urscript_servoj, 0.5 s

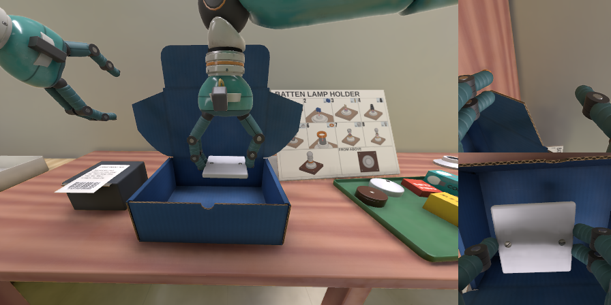R joints 95 28 -74 81 90 -89 -18, 471 19 128, 0 0 -100, -1 100 0, 75, tips 0 -46 146, 12 46 147, -12 46 147. L joints 35 66 -14 126 -141 66 45, 547 278 250, 87 -15 -48, 47 -8 88, 84, tips 0 51 146, 12 -50 147, -12 -50 147. Torso joints 482. Base. Head 2 22. Camera 201 4 254, 93 3 -38, 4 -100 0
servoj([1.6558, 0.4834, -1.2925, 1.4120, 1.5671, -1.5452, -0.3216]) # right
rq_move(104) # right
set_thumb([0.000, -0.046, 0.146]) # right
set_index([0.012, 0.046, 0.147]) # right
set_middle([-0.012, 0.046, 0.147]) # right
servoj([0.6161, 1.1521, -0.2429, 2.2059, -2.4567, 1.1452, 0.7769]) # left
rq_move(85) # left
set_thumb([0.000, 0.051, 0.146]) # left
set_index([0.012, -0.050, 0.147]) # left
set_middle([-0.012, -0.050, 0.147]) # left
set_torso([0.482])
set_base([0.000, 0.000, 0.0000])
set_head([0.0359, 0.3857])

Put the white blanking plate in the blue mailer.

servoj([1.5316, 0.3419, -1.3661, 1.2686, 1.4361, -1.4166, -0.3492]) # right
rq_move(134) # right
set_thumb([0.000, -0.033, 0.145]) # right
set_index([0.012, 0.036, 0.147]) # right
set_middle([-0.012, 0.036, 0.147]) # right
servoj([0.6139, 1.1531, -0.2416, 2.2058, -2.4553, 1.1423, 0.7760]) # left
set_base([0.000, 0.000, -0.0001])
